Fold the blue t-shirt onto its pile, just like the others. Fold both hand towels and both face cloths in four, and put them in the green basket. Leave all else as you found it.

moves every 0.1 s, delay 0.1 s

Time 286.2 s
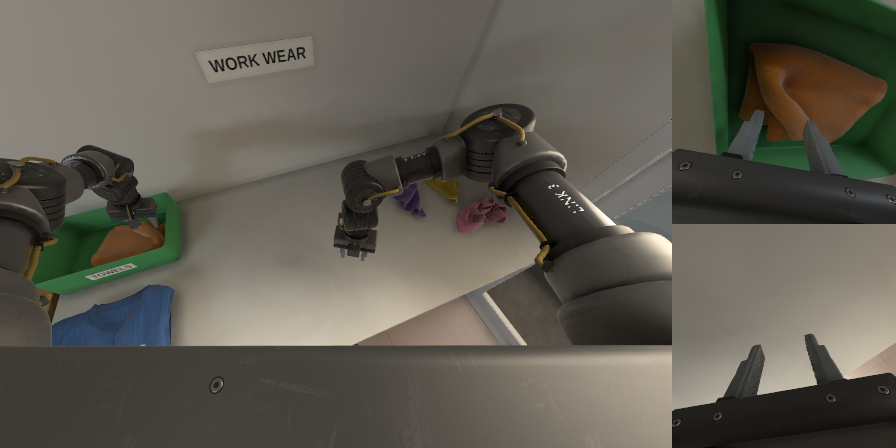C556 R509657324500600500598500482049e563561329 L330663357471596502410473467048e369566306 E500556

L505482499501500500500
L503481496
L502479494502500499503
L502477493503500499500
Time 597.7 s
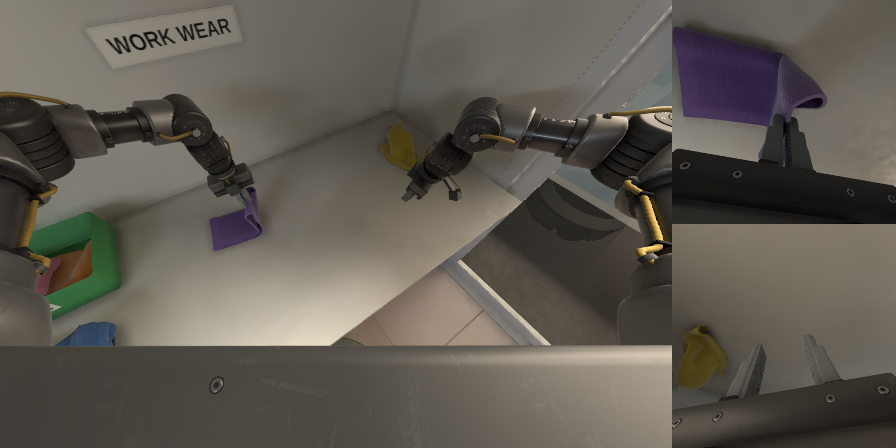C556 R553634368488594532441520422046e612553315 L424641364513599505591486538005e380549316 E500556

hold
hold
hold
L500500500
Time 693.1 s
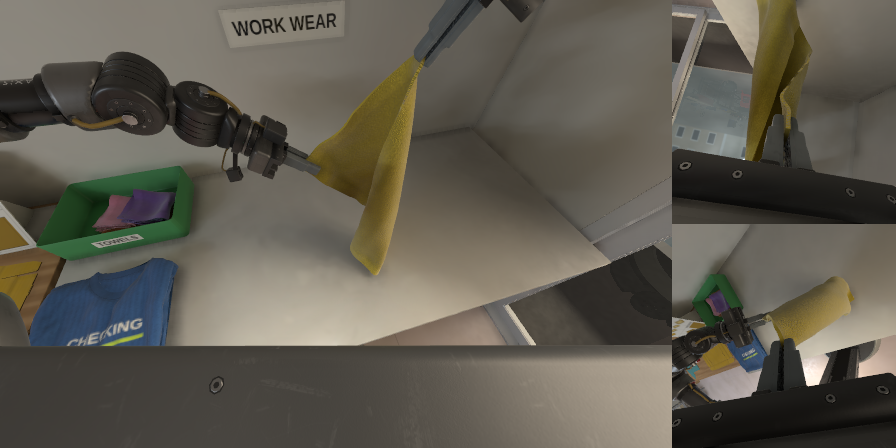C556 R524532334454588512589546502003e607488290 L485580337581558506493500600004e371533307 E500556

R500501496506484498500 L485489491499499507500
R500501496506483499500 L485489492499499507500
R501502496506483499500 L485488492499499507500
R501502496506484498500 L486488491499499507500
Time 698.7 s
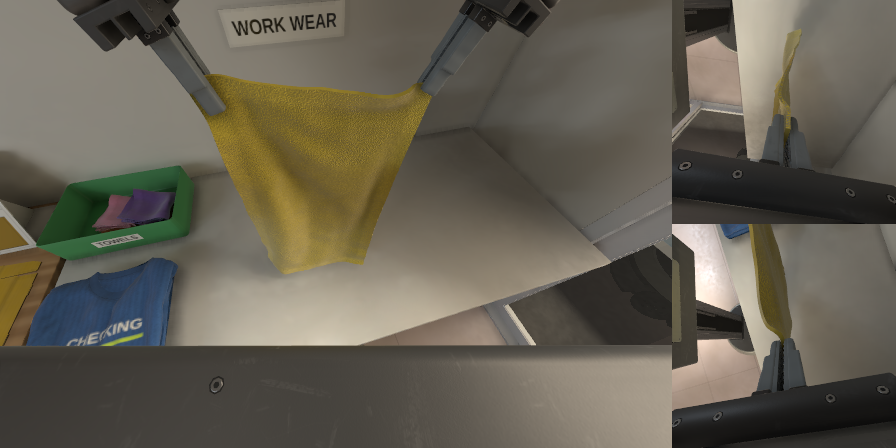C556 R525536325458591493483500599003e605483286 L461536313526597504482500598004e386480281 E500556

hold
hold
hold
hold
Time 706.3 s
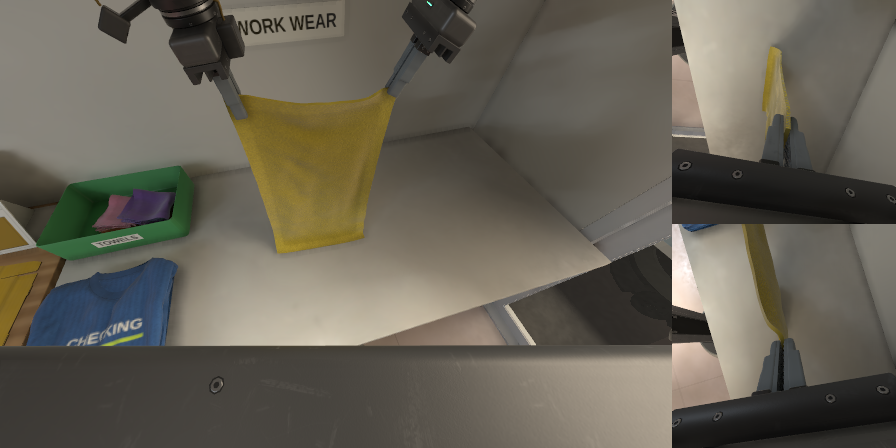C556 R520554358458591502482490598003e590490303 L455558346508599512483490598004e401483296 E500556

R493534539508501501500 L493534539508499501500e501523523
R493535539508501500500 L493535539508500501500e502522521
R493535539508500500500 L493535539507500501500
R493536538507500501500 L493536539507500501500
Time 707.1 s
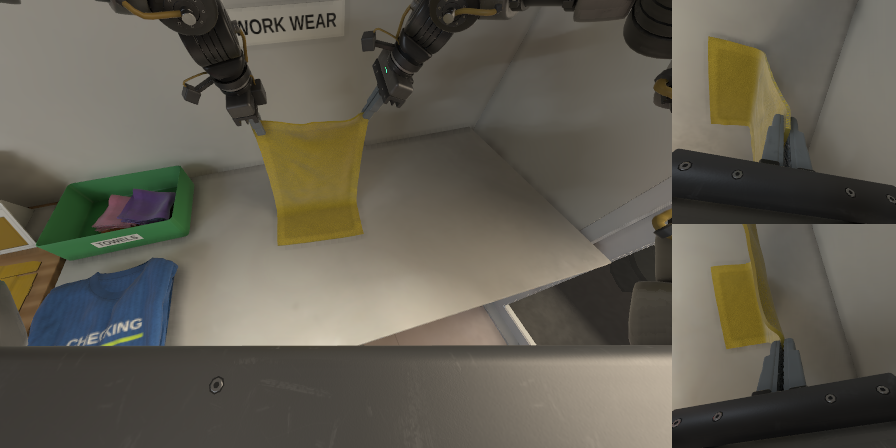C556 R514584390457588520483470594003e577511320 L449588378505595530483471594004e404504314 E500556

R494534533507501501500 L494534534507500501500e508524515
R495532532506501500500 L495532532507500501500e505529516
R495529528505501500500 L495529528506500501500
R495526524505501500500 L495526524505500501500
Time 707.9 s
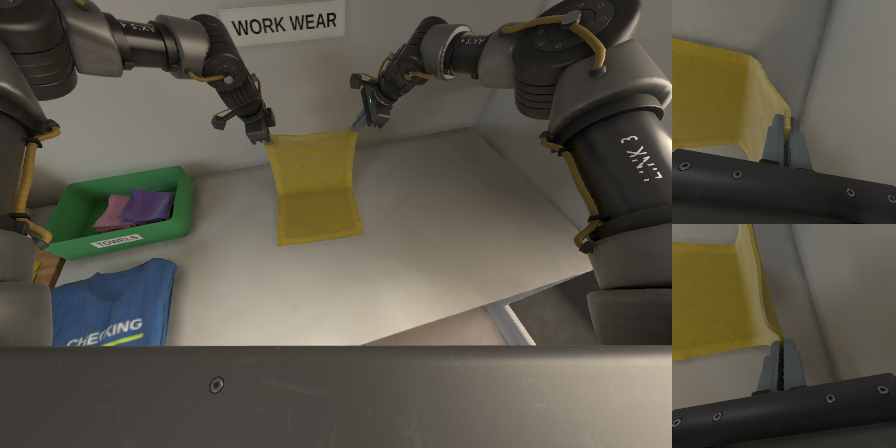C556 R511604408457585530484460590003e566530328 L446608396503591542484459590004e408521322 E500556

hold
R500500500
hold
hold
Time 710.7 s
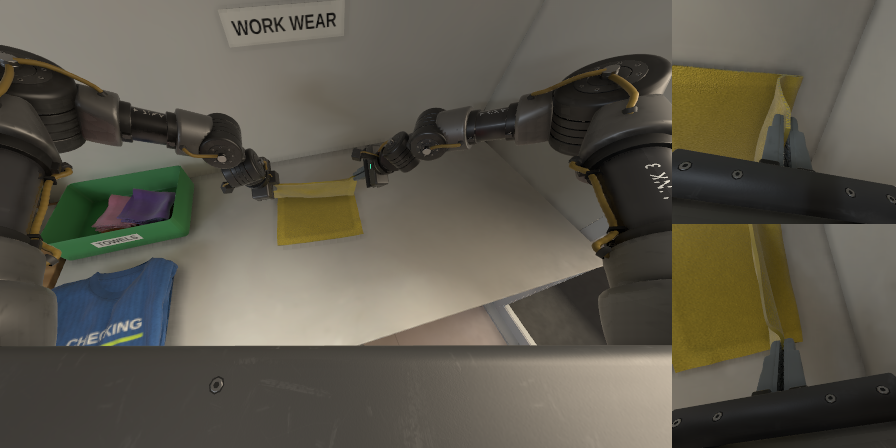C556 R512633380456578544488446583003e590545325 L446636373504584555487446583004e393542322 E500556

R503519478503500501500 L502519478503500500500e497518500
R504521478502500500500 L502519479503500500500e499516501
R503520479502500500500 L503520479503500501500
R503520480503500501500e511523495 L502519480503500501500
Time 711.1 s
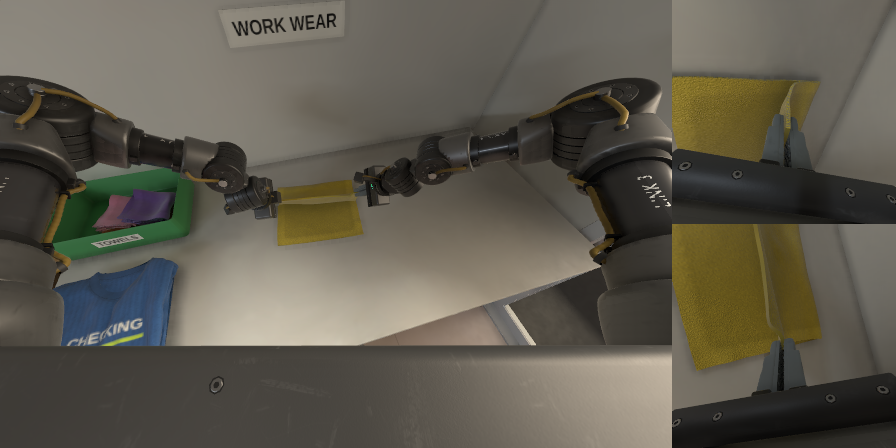C556 R513642371455576547488443581003e594551324 L447645364504581558487443581004e393550322 E500556

R503520480503500501500e516530492 L502519480503500500500e499524498
R504519481503500500500e514528492 L503518482503500500500e494530496
R503518483503500500500e509522494 L502517483503500500500e495526496
R502517484503500501500e506517495 L501516485
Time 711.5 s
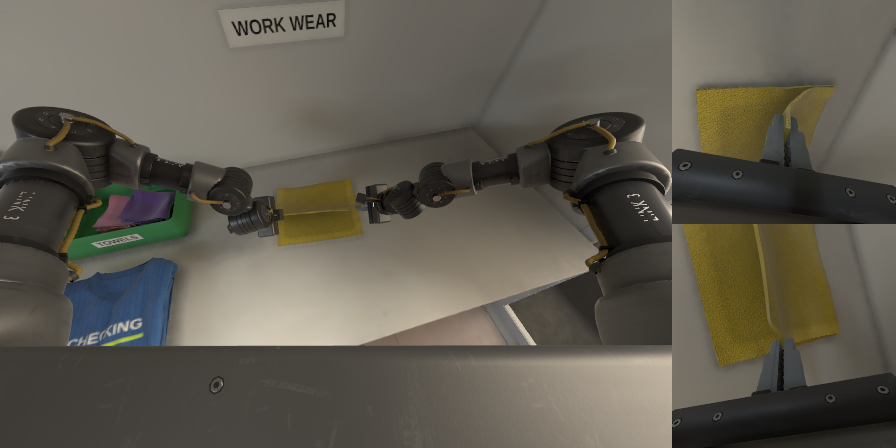C556 R515650363455574550488439579003e599562321 L448652356504579562488439578004e392560321 E500556

R502517485e505517495 L501514486502501500500
R503516485501500500500 L502512487502501500500
R503515486501500500500 L502512487
R502513487502500500500 L501512488501500500500
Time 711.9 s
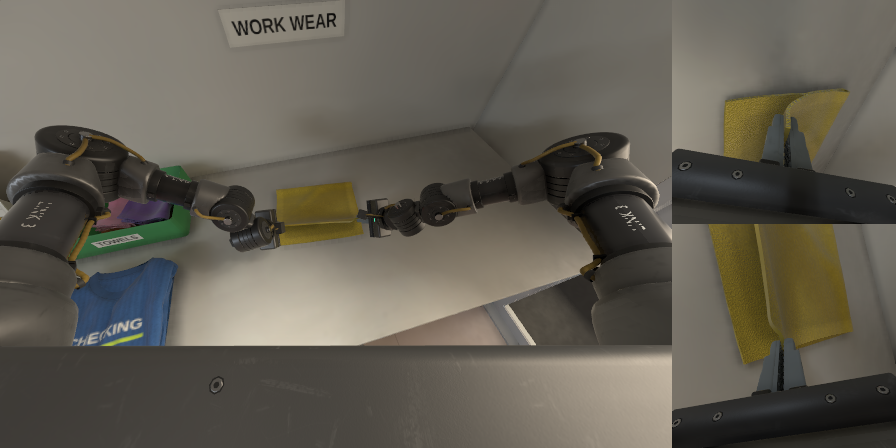C556 R516657357454572552489438577003e601568319 L449658351504577563488438577004e392566320 E500556

R502513488 L501511489502500500500
R502513489501500500500 L501509490
R502511492501500500500 L501507492501500500500
R501507494 L500505495e497508497
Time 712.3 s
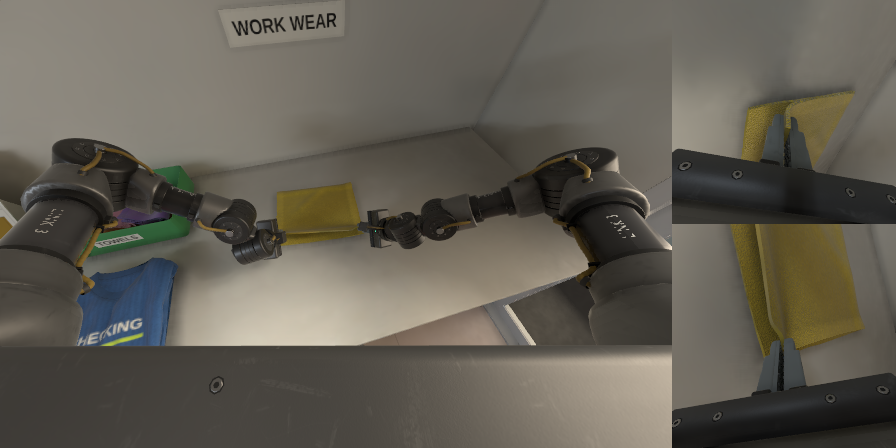C556 R516662353454571553489436576003e602574317 L449662347504576565488436576004e392570320 E500556

R501503497501500500500 Le498505497
hold
L500499500
hold
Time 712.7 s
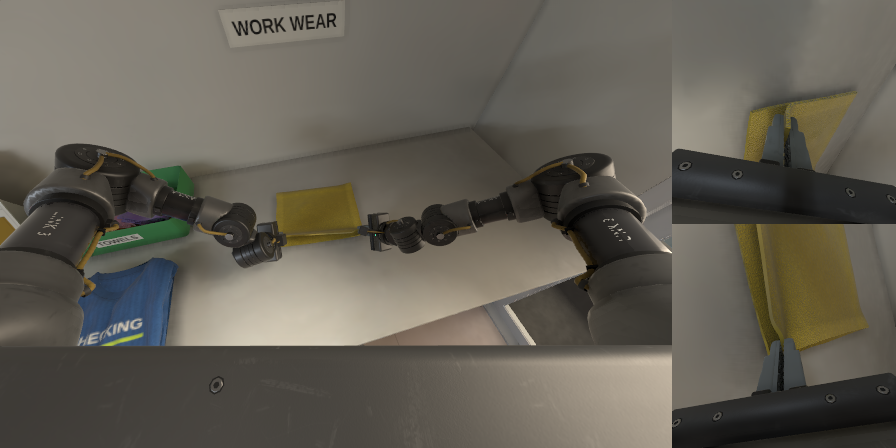C556 R516663352454571553489436576003e602575317 L449663346504576565488436576004e392571319 E500556

hold
R501500498 L500500498
R502500496500500500511 L500499496501500500510
R502499495 L501499495
R501498497500500500517 L500498497500500500516
R501497498 L499497498
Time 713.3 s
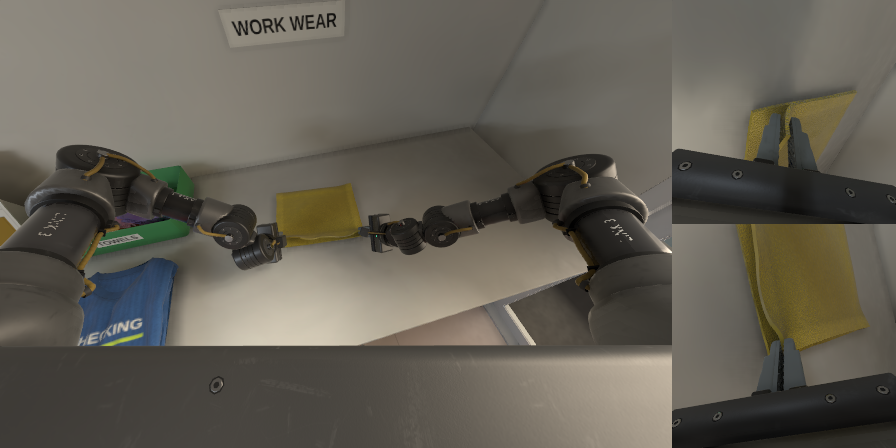C556 R517663351454571553489436576010e603575316 L449662345504576565488436576019e392572319 E500556

R503497499 L496497498
R506497499 L493498496
R509497499 L490499495
R513496499 L486498495e480499490
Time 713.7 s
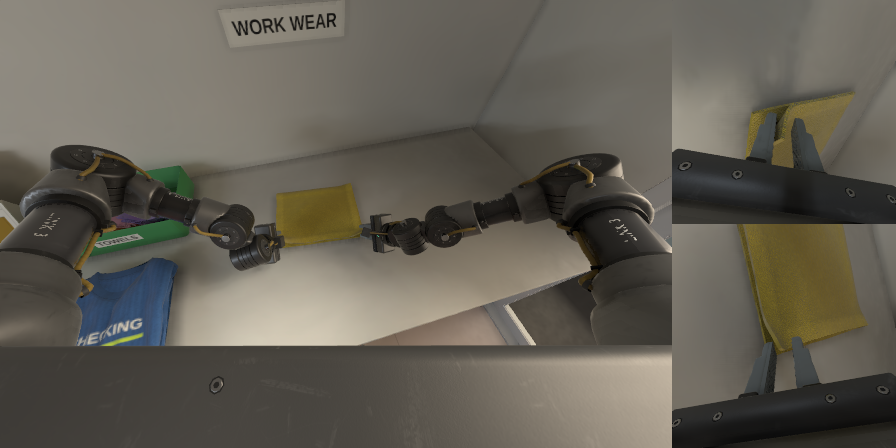C556 R519662350454571553488436576020e605574315 L447661343504576565488436576020e389571317 E500556

R515495499 L482497495e472502483
R514492498 L480495494e468503478
R512491498 L480493495e469501478
R508493499 L488495496e481500486
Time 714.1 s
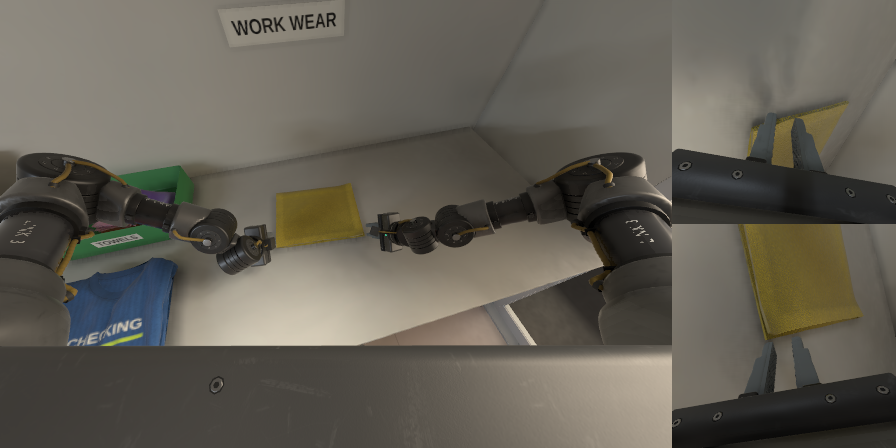C556 R525659350454571553489436576020e611571313 L440660341504576565488436576020e376572310 E500556

L496498499e493499495
Le499500499
R500501500
hold
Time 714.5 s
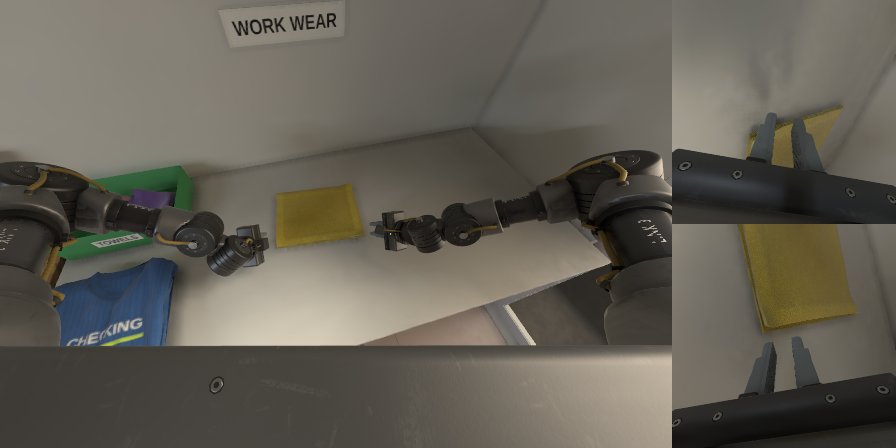C556 R526658350454571553489436576020e612570313 L438659341504576565488436576020e374571308 E500556

hold
hold
R501497500496505500500 L498496500498503502500
R501493499492510500500 L496492501495507504503
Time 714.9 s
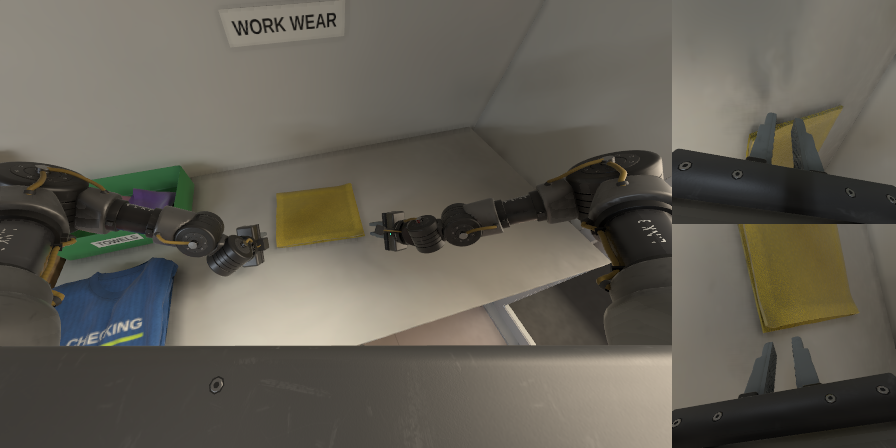C556 R526658350454571553489436576020e611569313 L438659341504576565489436576020e374571309 E500556

R501488498487516499500 L493488502492512506500
R501485498484520499503 L490486502490515508500
R501484499482522499500 L489485502488516509500
R502485500481524499504 L491485503488516509500
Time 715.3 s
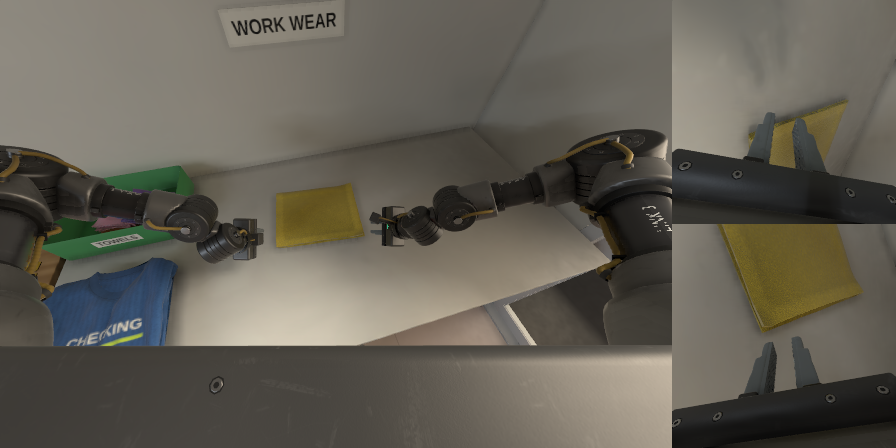C556 R527653349466581548509452587023e603559320 L435654342508584554509445583023e373559310 E500556

R502488500481524498500 L493487503488516509500
R501491500482524499500 L495489503488517509503
R498493500485526502500 L496490505490520509500e507477506
R495495500489527504503 L496492505493523509500
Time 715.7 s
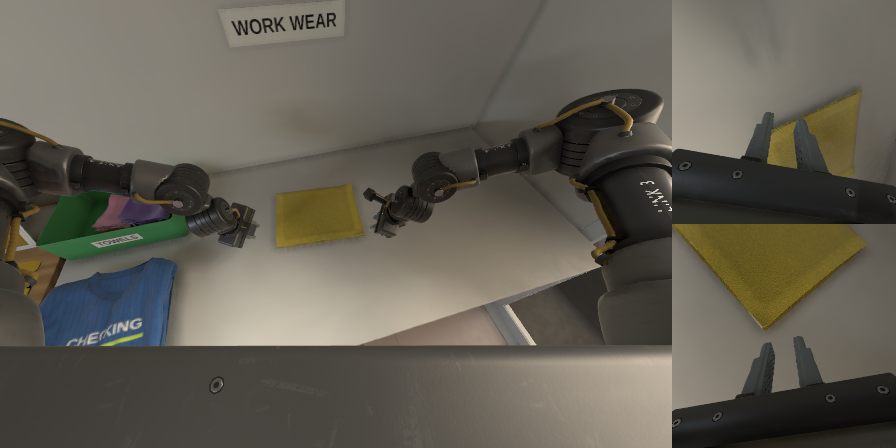C556 R527648349481592534539475589024e593551325 L432648343507593537536463586026e374549311 E500556

R491496499492528505500 L497492505494525508500
R487496499493528505500 L497493505494525508503
R484497499493528505500 L497494506494525508500
R482497499493528506503 L497495506495525508500
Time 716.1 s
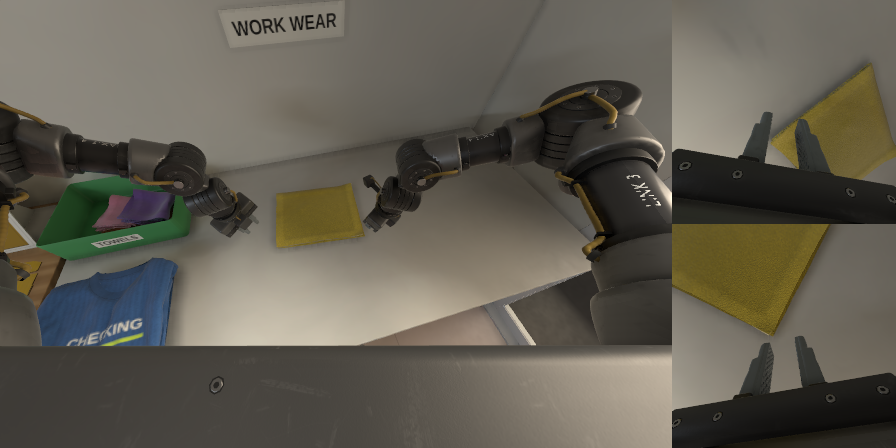C556 R523646349487595529572489568027e585551327 L430646345507596526568476570029e376544313 E500556

R481498499493528506500 L497495506495526508500
R481498499493528506500 L498495505494526508503e511497507
R482499498494528505500 L498496505494525507500
R483501498495529505500 L498498505494525505500
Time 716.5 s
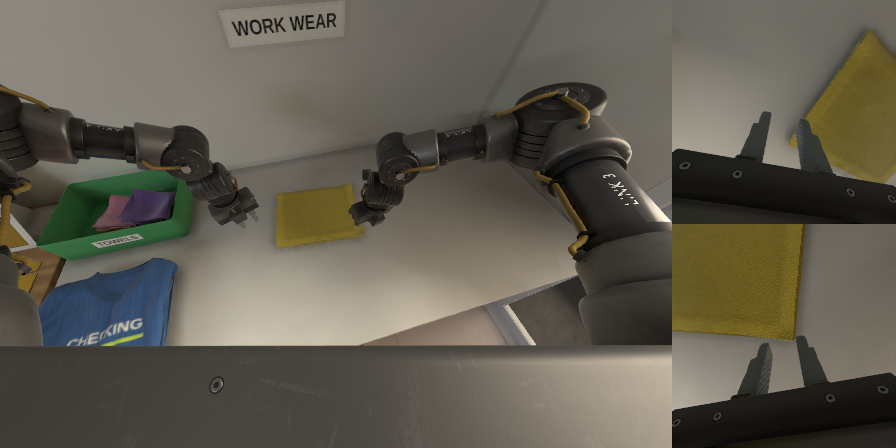C556 R515646348489596524594502534030e576553329 L429644347504599516591490541032e380542315 E500556

R482502499496529505500 L498498506494526503500
R482502499496529505504 L498498506494526502500
R481502498496529504500e476505502 L498498506494526502500
R481503498496529504505e475506501 L499499505494525502504
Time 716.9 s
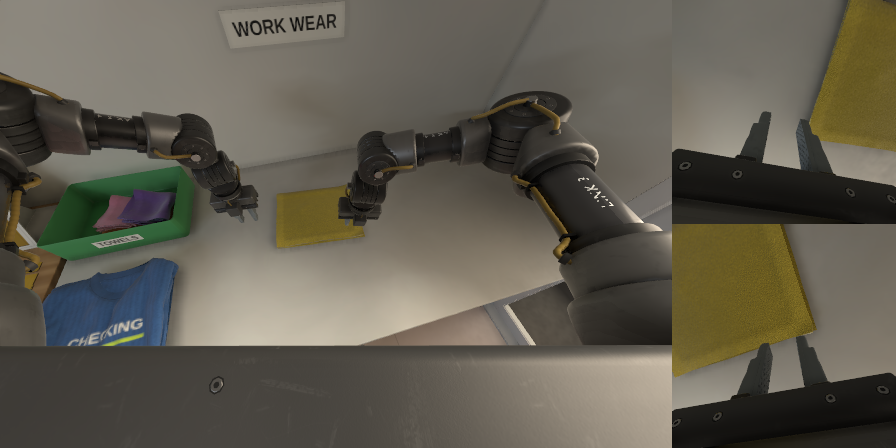C556 R507647347492597522599509492030e567557330 L428643350503600506600496505032e384540317 E500556

R481503499496529504500e478508500 L499498505494525503500
R482504499496528504500e479505500 L499498505495525502505e513501507
R483505498497528504500e479504500 L499500505496526501500e509504505
R483504498498528504500e479502499 L499500505496528499500e506503503
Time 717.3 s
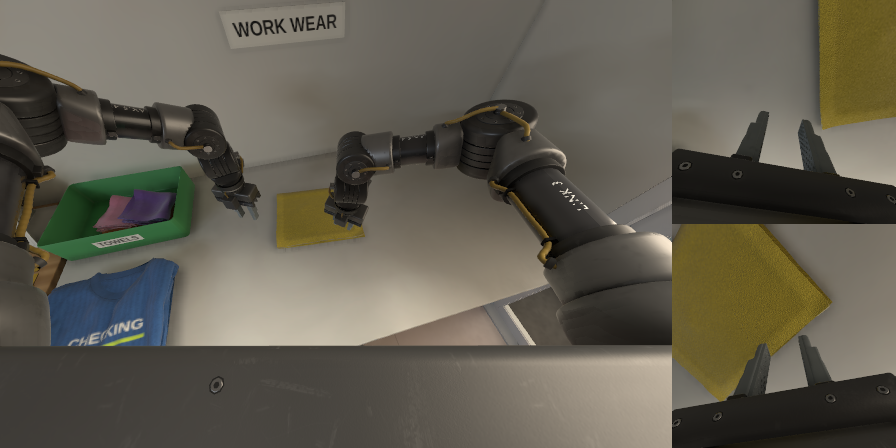C556 R499648347495598519587513452035e557559330 L428643352501600497595498469037e389540320 E500556

R482505497497528504500e478501499 L499500505497529497500e505505503
R483507498497528504504e477499498 L500501505498529496503e504505502
R484509498497527503500e479503497 L502501505498528496500e506502503
R484510498497527504500 L503501506498529496500e509499504
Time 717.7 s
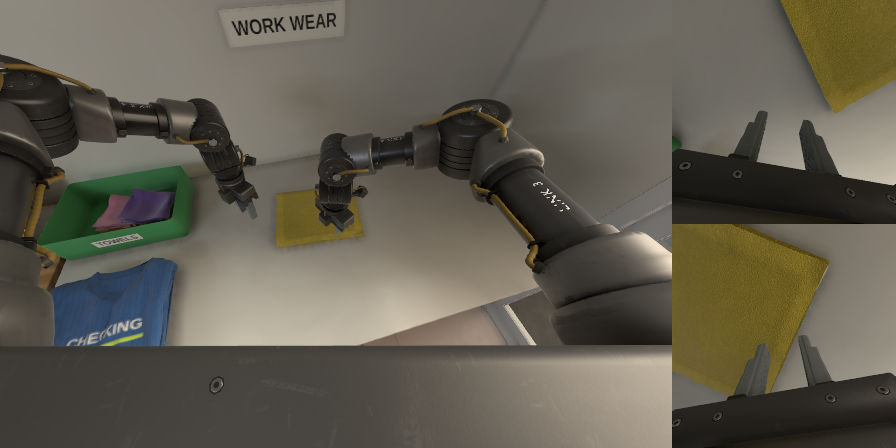C556 R493650346497599516560515421039e549559329 L428643354502600492575493434040e392540321 E500556

R484511497497527504500 L503502506498530496500e505504503
R485511498498526503500 L503502505499528496500e506506503
R488509498498522502500 L503501504499523496500
R491507498499516502500 L502501503499517497503
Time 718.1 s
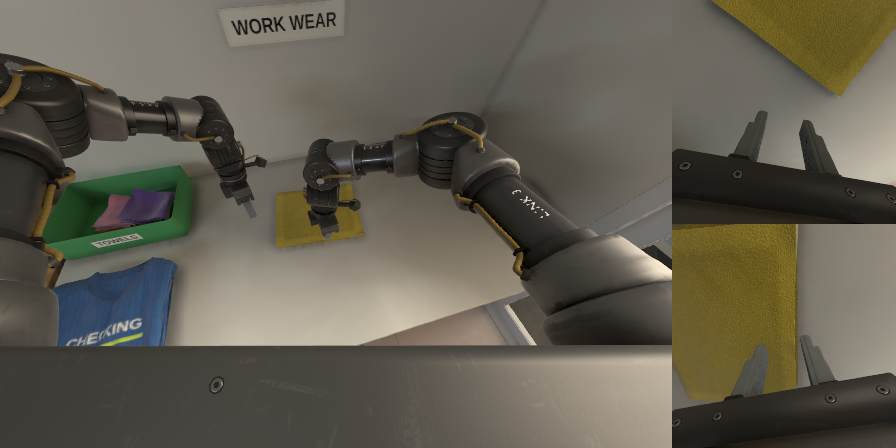C556 R486655345498599513525513404039e542565327 L429643357504599488541488410040e394542322 E500556

R495504499 L501501501499509499500
R499501499500502501500
R501500500 L501499500
hold
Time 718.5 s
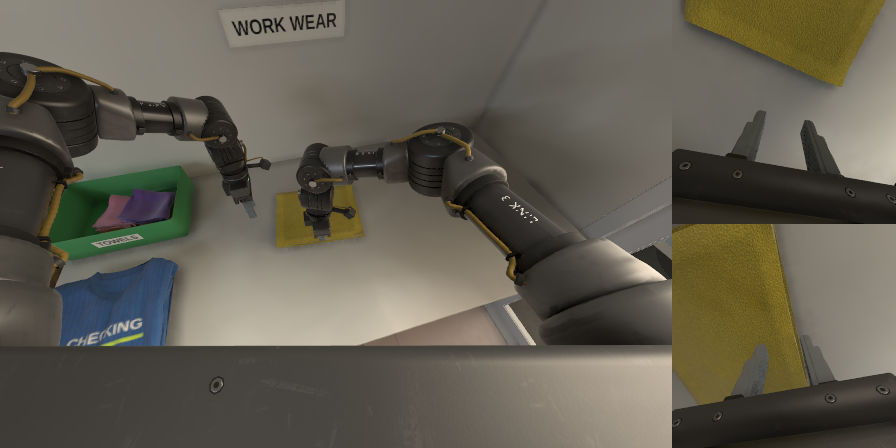C556 R484656345498599513515513402039e541567326 L429644357504599487531486406043e396542323 E500556

R500500500500500500500
hold
hold
R500509500500500500503
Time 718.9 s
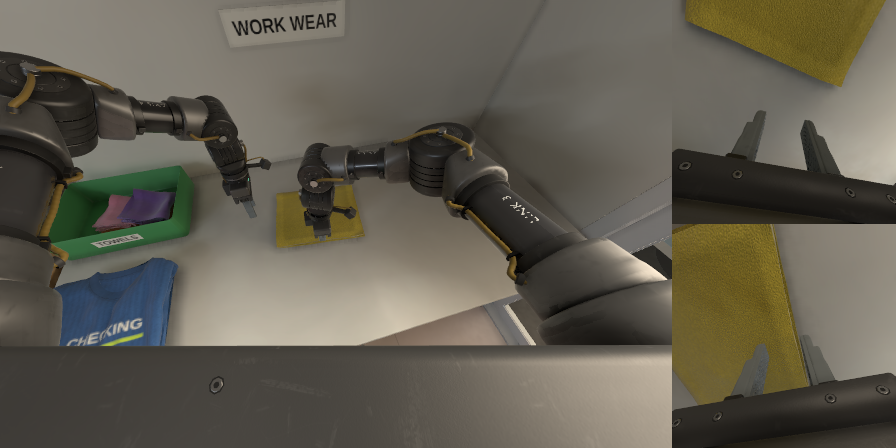C556 R484657345498599513515513402039e541567327 L429643357504599487531486406043e396542323 E500556

R501518501
R501520500
R501516500
R500512500499500500500
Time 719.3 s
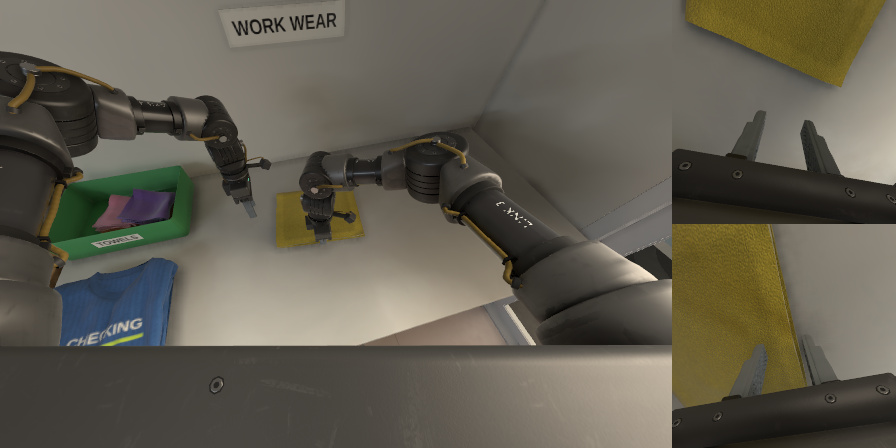C556 R484664345498599512515513402042e540571325 L429643357504599487531486406043e396542323 E500556

R500509500
R500506500500500500500
R500505500501500500494
R500503501501500500500
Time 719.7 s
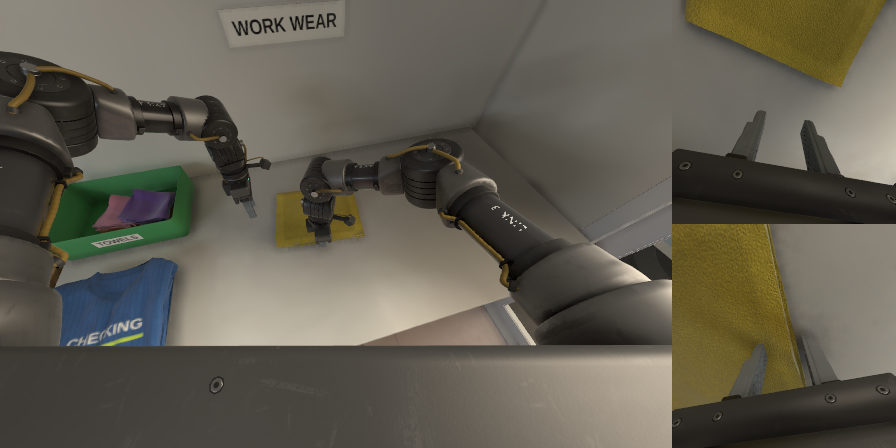C556 R484666345498599512515512402042e540573325 L429643357504599487531486406043e396542323 E500556

R500502502502500500488
R500502504502500500500
R500502504503500501490
R499502504504500501500
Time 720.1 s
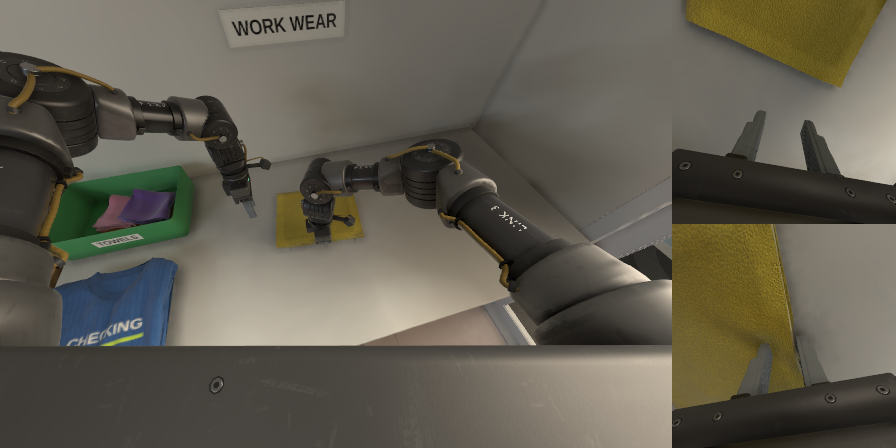C556 R484666347497599516515516402021e540573325 L429643357504599487531486406043e396542323 E500556

R500502503504500501496
R500502504505500501500
R500502504506500501493
R500502504506500501500
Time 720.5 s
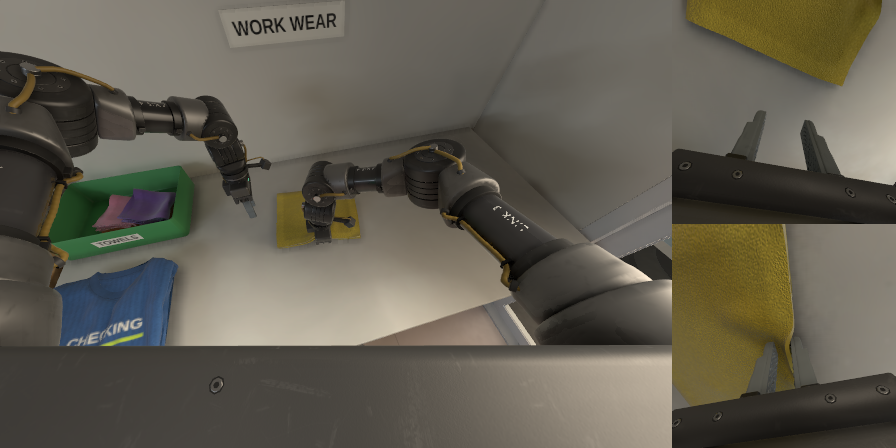C556 R484666348496597523515524404011e541573325 L429643357504599487531486406043e396542323 E500556

R500502503506500501494
R500502502504500500494
hold
hold
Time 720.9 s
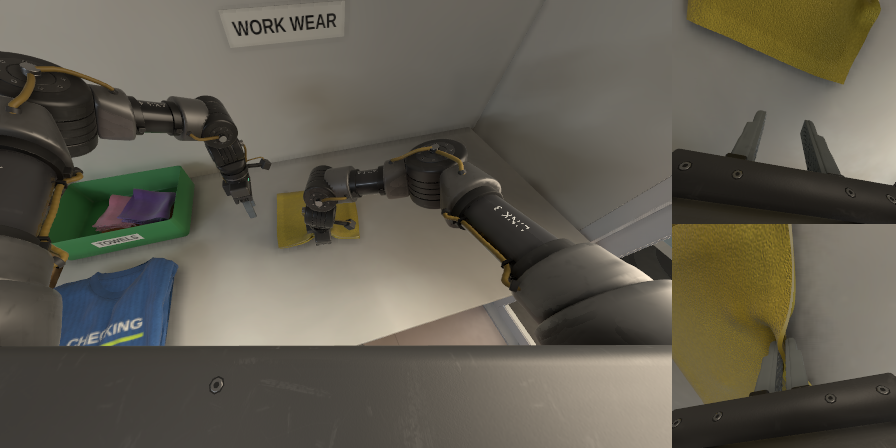C556 R484666349495596529515529405006e542574325 L429643357504599487531486406043e396542323 E500556

R501503501500500500500
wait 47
R501502500
R501501499501500500500
R502500497 L501500501
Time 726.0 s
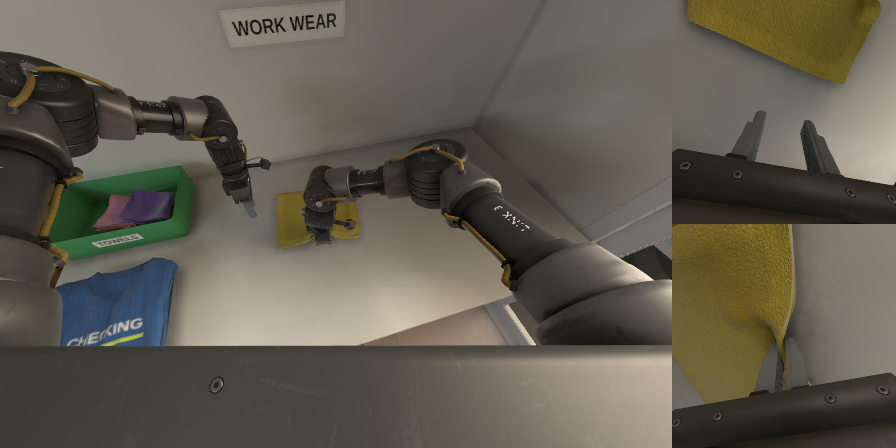C556 R484666349495595530515530406006e542574325 L429643357504599487531486406043e396542323 E500556

R503499495501499500500 L502500501
R504498492501499500490 L504500500
R505498491502499500500e505496502 L505500500
R505498489 L506500500
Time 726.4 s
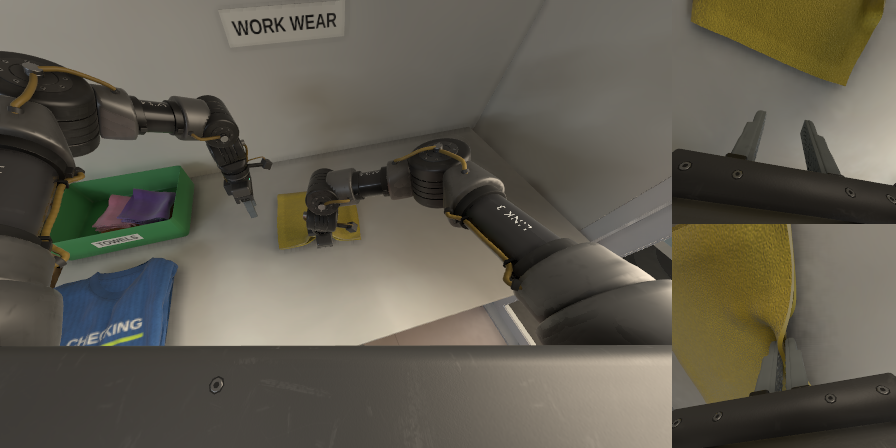C556 R485665346495595531516532407005e544573326 L431643357504599487531486406043e397542323 E500556

R505498488501499500500 L508500501
R507498485501498500500 L514501501
R508498482501497501500 L521501502500500500503
R510499479502497501500 L527502502
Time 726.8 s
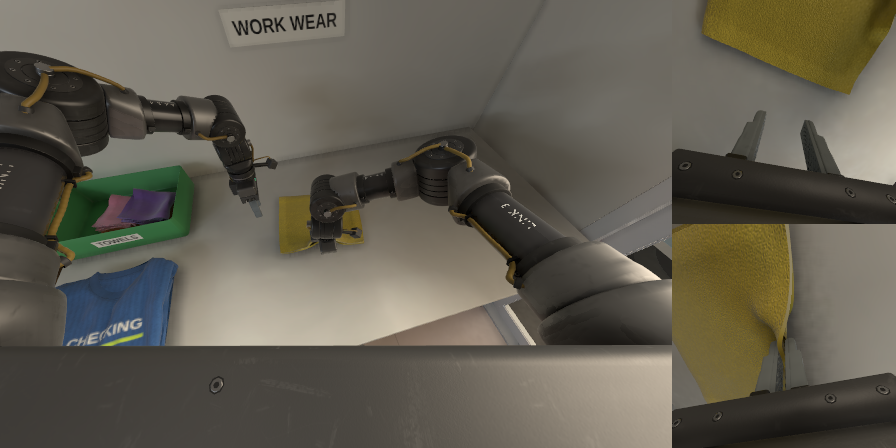C556 R488664340493594533518534408005e547573326 L437644358504599487531486406043e401542325 E500556

R511499477 L530502503
R510499477501498500500 L532503503
R509499479501497500500 L532503503
R508500480501497500500e501499500 L530504503
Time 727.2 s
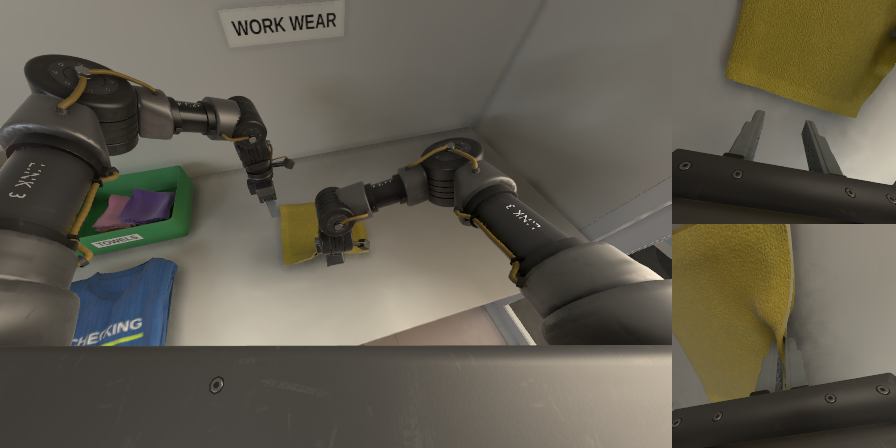C556 R492664331491593534521536409005e550574326 L449645359504599487531486406046e411545328 E500556

R508500482e497494501 L528504502
R507499483500498499500e495493501 L528504502
R507499483500498499500e494493501 L527504502500501500503
R507499484500498500500e497495501 L527504502
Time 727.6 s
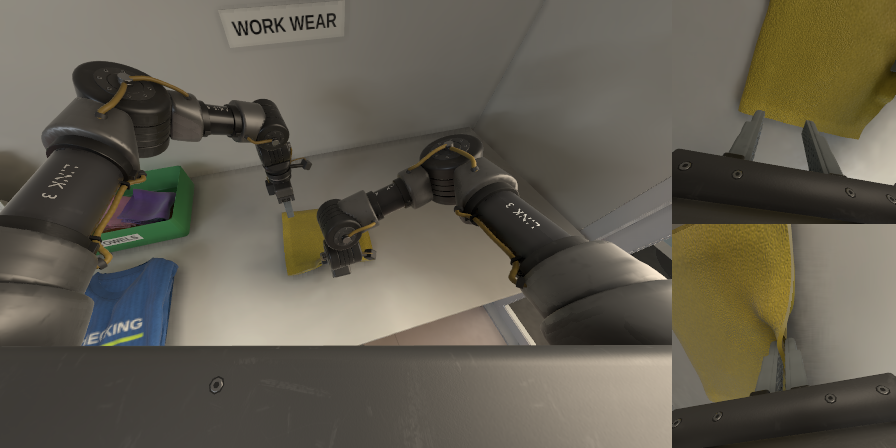C556 R495664323491593535523536410005e549572327 L461647360504599486530486406049e421547330 E500556

R507500485500498500500e497497500 L528505501
R507500485e493494500 L528506501
R506500485500498499500e490491501 L528507501501501500500
R506499486e492493501 L527507501
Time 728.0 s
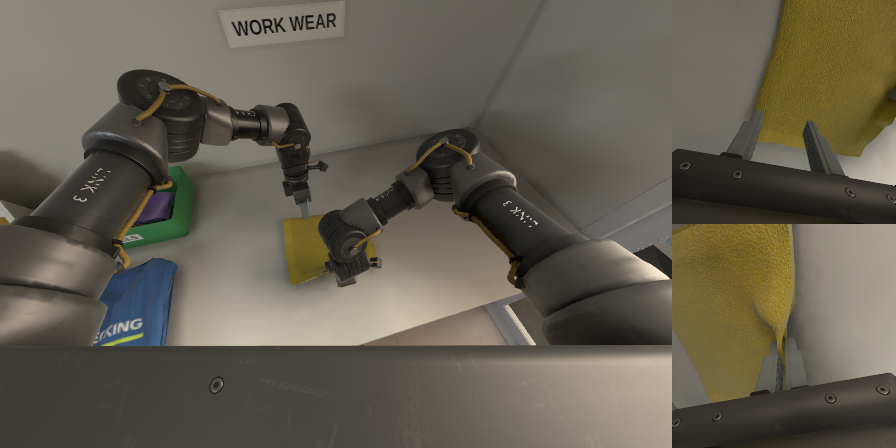C556 R498664317490593535525536410005e546569327 L472649361504599487530486406049e432550330 E500556

R505499487500498500500e495497500 L527507501
R505500489 L523506501
R504500492 L517504501
R502500496500499500500 L509502500
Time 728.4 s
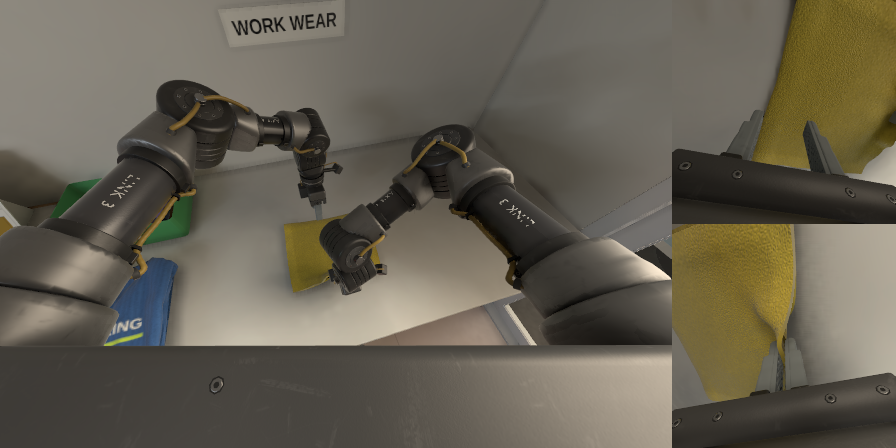C556 R500663313489593534527536411005e545569327 L482651361504599487529486405049e442553329 E500556

hold
L500500500
hold
hold
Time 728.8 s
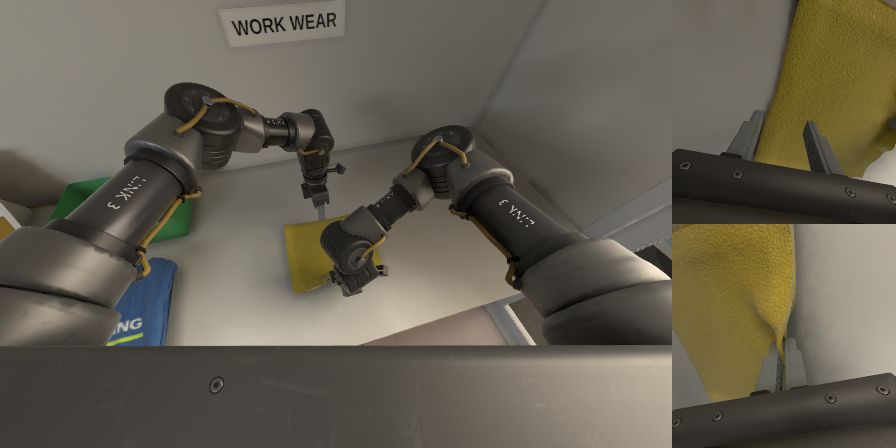C556 R500663312489593534527536411005e545569327 L483652361504599487529486405049e443553329 E500556

R500500499 L505509500500501500500
L509518500501502500497
L510522500501503500500
L508519501501502500500
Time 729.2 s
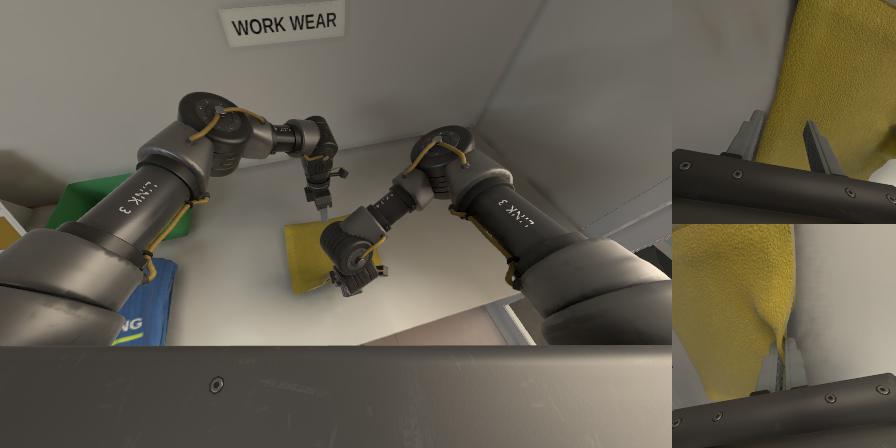C556 R500663312489593534527536411005e545569327 L486657361503599487527487405046e447558328 E500556

L506517501501502500500
L503514500
L501511500501501500500
L500510500
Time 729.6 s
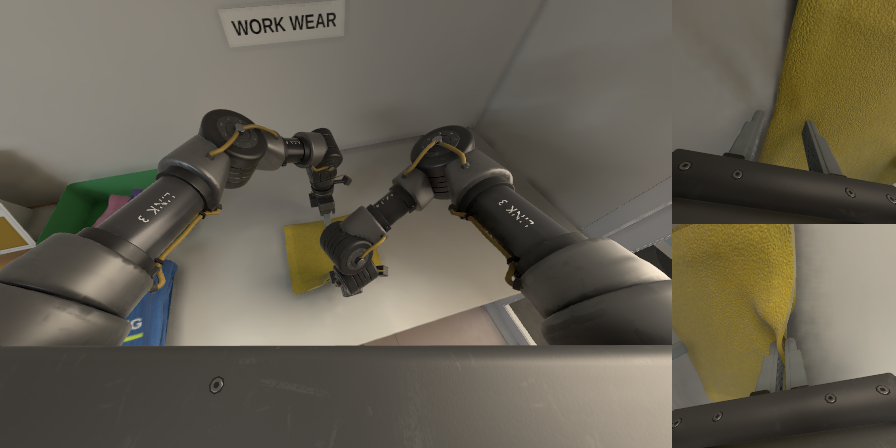C556 R500663312489593534527536411005e545569327 L487664362503599488525488404046e451563327 E500556

L500509500
L501506500500500500492
L501503499
L501502497499500500486
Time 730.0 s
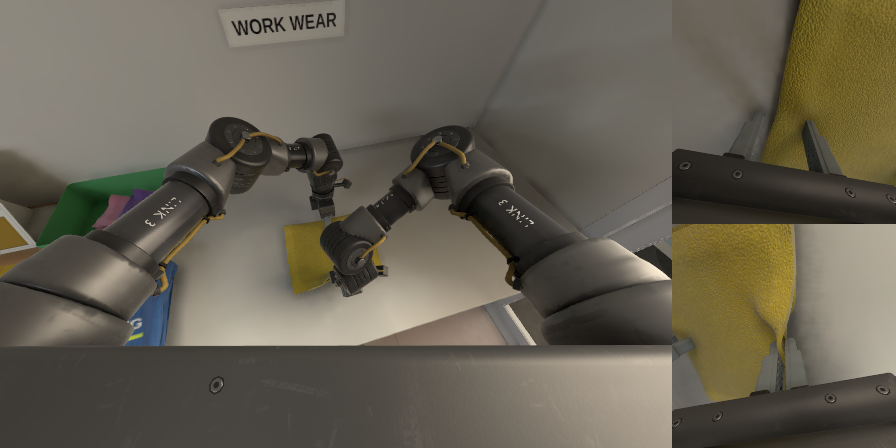C556 R500663312489593534527536411005e545569327 L487666362503599488525488404042e452565327 E500556

L501501496498500499500
R500500500 L500501498497500499492
L500502497497500499500
L500502498497500499494
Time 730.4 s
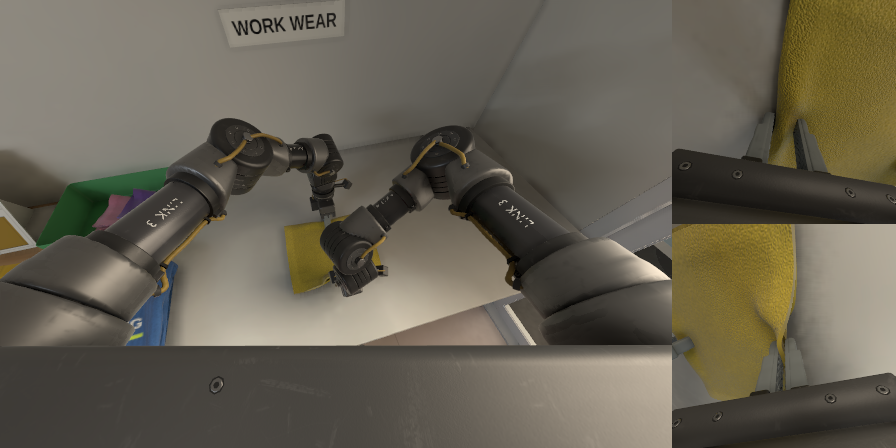C556 R500663312489593534527536411005e545569327 L488666360504599484524484404025e453566326 E500556

L500502497496500499500
L500502497495500499493
L501502496495500499500
L500502497496500499493
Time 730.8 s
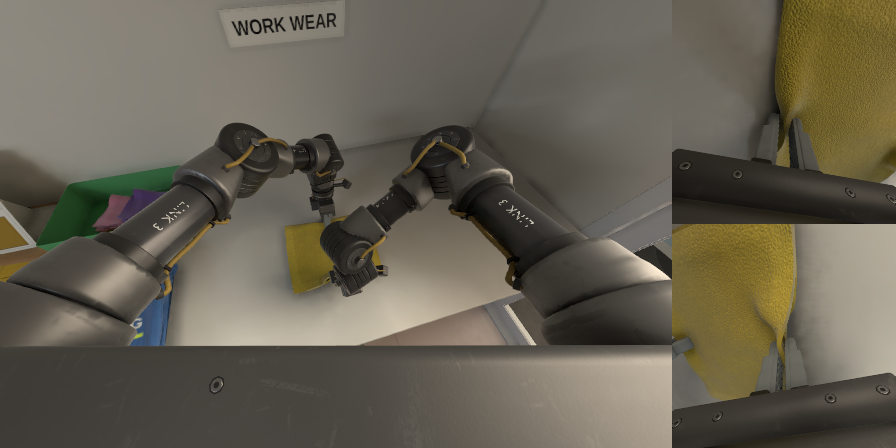C556 R500663312489593535527536411005e545569327 L488666359506597477524477406013e456567325 E500556

L500501498497500500493
hold
hold
hold
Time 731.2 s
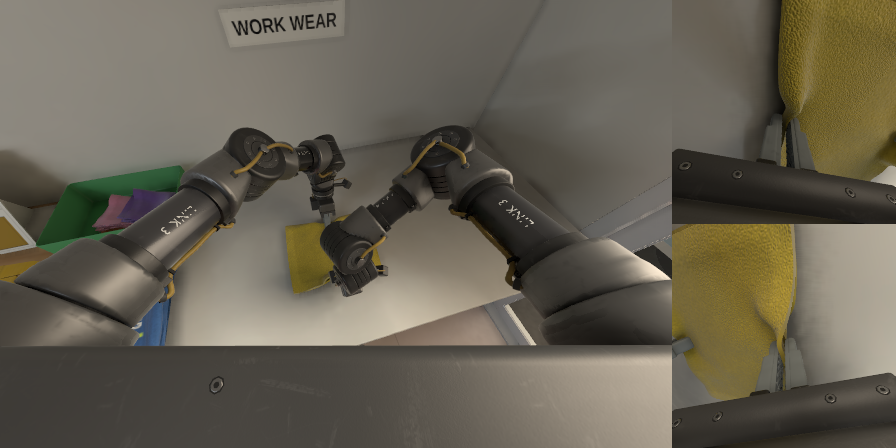C556 R500663312489593534527536411005e545569327 L488666358506596475524474406008e458568325 E500556

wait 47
R500498500 L499499501
R500496500500501500500 L500496501500499500500
R500493500e493489500 L500491501
R500490499500502499500e490484502 L499486501499500500500
R500487500500502499500e490480502 L499483502
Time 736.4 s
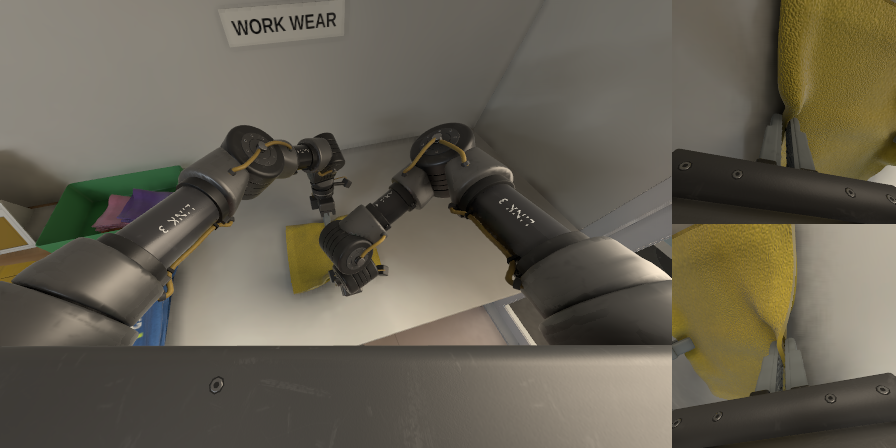C556 R500661312489593535526536411005e542565327 L488663358507596474524473407007e456566325 E500556

R500486500500502500500e491479501 L500483501499500499500
R501485500 L500482502498500499500
R500484501500501500500 L499481502
R500483501 L499479502498500500500
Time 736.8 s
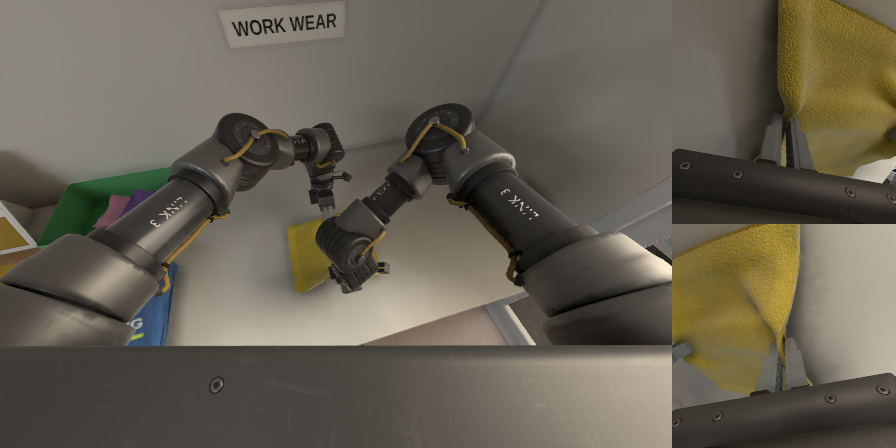C556 R500656313490593535524536410005e540558328 L488657358507596471523470407007e456561326 E500556

R501481501 L499478502498499500500e501489501
R501479501501499500500e493474499 L499477502498499499500e501490501
R501479501e491466497 L499476502498499499500e500488501
R500482501e494472498 L498479502498499500500e501487501
